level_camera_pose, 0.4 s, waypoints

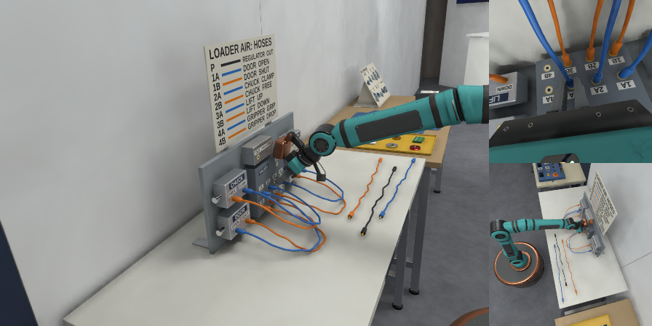R 85 536 1195, -60 71 35, -50 0 -87, 13. Camera 650, -3 36 93, 100 8 0
R521634549440571535450500413013

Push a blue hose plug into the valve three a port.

R518634550439571535450500413000
